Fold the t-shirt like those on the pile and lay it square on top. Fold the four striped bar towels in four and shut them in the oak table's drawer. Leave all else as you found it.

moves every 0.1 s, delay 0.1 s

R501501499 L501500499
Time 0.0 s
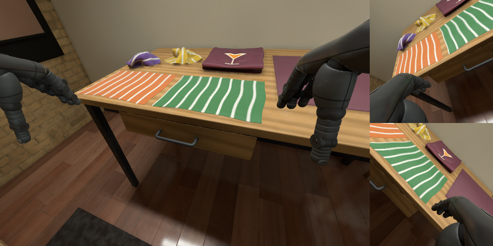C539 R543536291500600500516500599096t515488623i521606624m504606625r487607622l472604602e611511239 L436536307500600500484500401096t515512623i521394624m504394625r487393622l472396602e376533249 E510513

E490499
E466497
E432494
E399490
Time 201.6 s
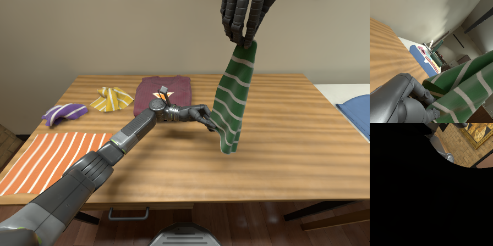C550 R534528327500600500433500426000t513536624i521548625m505548625r487547622l472549610e591510288 L529598332562500422422500438000t516459625i524452625m504450626r487453621l472451610e436601286 E500546

hold
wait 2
R505501498500501500500e485502508 L499499498503499502500
R511501499500502501500e489501506 L498498499505497504500
R519501501500504501500e494502504 L498495500508496506500
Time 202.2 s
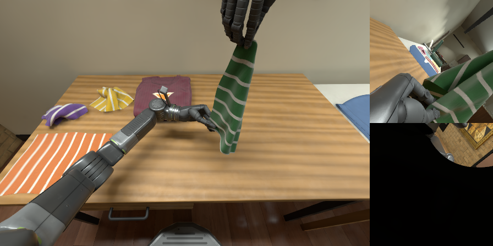C550 R536528328500600500432500427000t513536624i521548625m505548625r487547622l472549610e593509287 L529598332563502422422500437000t516459625i524452625m504450626r487453621l472451610e435601286 E500546

R523501501500505500500e495503504 L498495500509494508500
R525501502500506500500e495503504 L498492500510494509500
R525502502500506500500e494503505 L498493500510494510500
R525502503501506499500e494503505 L498491501510494509500
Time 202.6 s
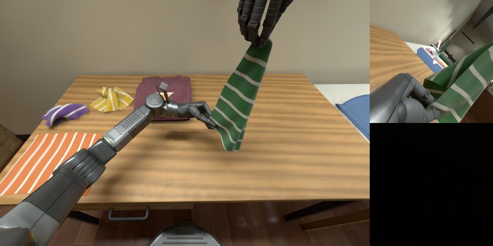C550 R545528329499600500427499432000t513536624i521548625m505548625r487547622l472549610e598508283 L529596333567518428427500432000t516459625i524452625m504450626r487453621l472451610e428597287 E500546

R524502503501506499500e492502507 L498491501510493509500i495515493
R524502502500507500500e492502507 L498491501509493510500
R523502502500507500500e491503508 L498490500509493510500
R524502502500507500500e490503509 L498488500509493510500
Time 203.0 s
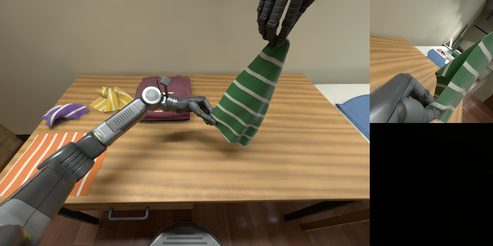C550 R555528331499600500421500439000t513536624i521548625m505548625r487547622l472549610e603508279 L529593335570536438433500425000t515458625i523451625m504451625r487453621l472451610e422591290 E500546

R523502502500507499500e489503510 L498488500509493510500
R524503502500507499500e489504510 L498487501508493511500
R524503502500507499500e488503511 L498484501508493511500
R525503502500507500500e487503511 L498483501507493511500
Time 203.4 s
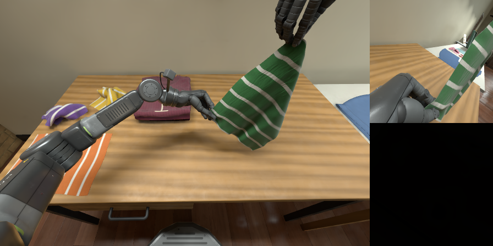C550 R565529334500600500416500446000t513536624i521548625m505548625r487547622l472549610e606507276 L528588336569552450441500419000t515458625i523450626m504451625r487453621l472451610e417581293 E500546

R524503501501507500500e488503513 L499481500507493511500
R523504501501507499500e487505515 L499482500507492511500
R523504502500508499500e486506517 L498481500507492511500
R521505502500508499500e485507519 L498481501506493512500
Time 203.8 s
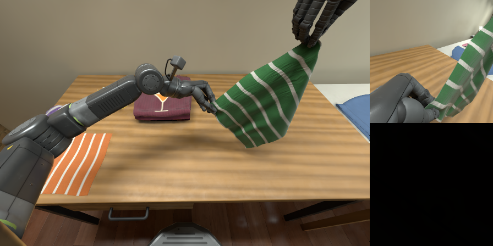C550 R575530336500600501411500455000t513536624i521549625m505548625r487547622l472549610e609507273 L528581338565567463450500414000t515458625i523450626m504451625r487453621l472451610e415569296 E500546

R519505502500508500500 L498481501506493512500
R517506502500507500500 L499484501506493512500
R514506502500507499500e486513524 L499484501506492512500
R512507501500507499500 L499486500505492512500
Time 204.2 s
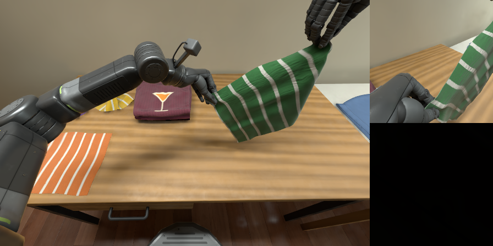C550 R583532338499600501407500464000t514537624i521549625m505548625r487547622l472549610e611509273 L527574340556579475459500409000t515458625i523450626m504451625r487453621l472451610e418557300 E500546

R511508501500508499500 L499487500504493512500
R510510501500507500500 L499488501504493512500
R509511502500507499500 L499488501504493512500
R509514502500507499500 L499489501504492512500
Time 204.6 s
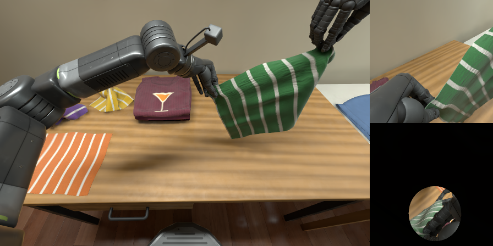C550 R587536340499600501403500474000t514537624i521549625m505548625r487547622l472549610e614512272 L527569341545588486469500405000t515458625i523450626m504451625r487453621l472451610e424547302 E500546

R509516502500507499500 L499489501503492512500
R508517502499507500500 L499490502502492513500e525478504
R508518502499507500500 L499490502502493513500e526479503
R507520503500507499500 L499490502502492513500e526482502
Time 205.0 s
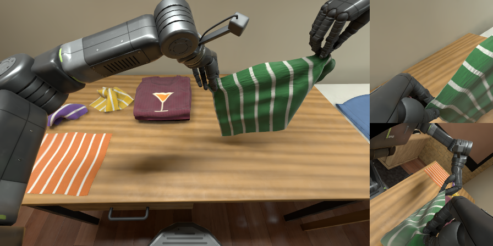C550 R591541343500600500401500483000t514537624i521549625m505548625r487547622l472549610e616515272 L526564343530595494480500402000t516458625i523449626m504451625r487453621l472451610e431536303 E500546

R506521503500506499500 L499490502502492512500e528485502
R505523503500506499500e489517521 L499491502501492512500e529485500
R504523502500507500500 L499492502501493512500
R503522502500506500500 L499493502500493512500
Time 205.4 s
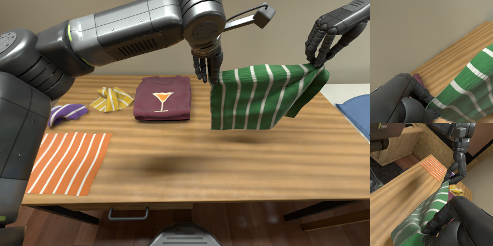C550 R594550345500600500400500492000t514537624i521549625m505548625r487547622l472549610e619520271 L526560345515599499491501400000t516458625i523449626m504451625r487453621l472451610e440528302 E500546

R502520502500505499500 L499495502500494510500
R500516501500504499500 L498497501499495508500
R499512499500503499500 L497498500499496506500
R499507498500502499500
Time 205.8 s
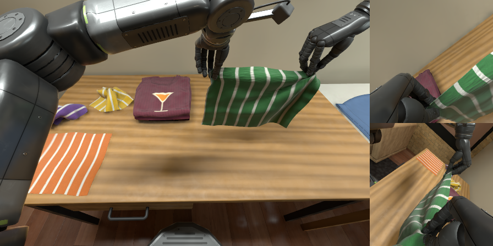C550 R594556347500600500400500498000t514537624i521549625m505549625r487547622l472549610e621523271 L526558347502600500499500400000t516458625i523449626m504451625r487453621l472451610e447523301 E500546

R500503497 L498501498500500501500
hold
R500501496
L497501497
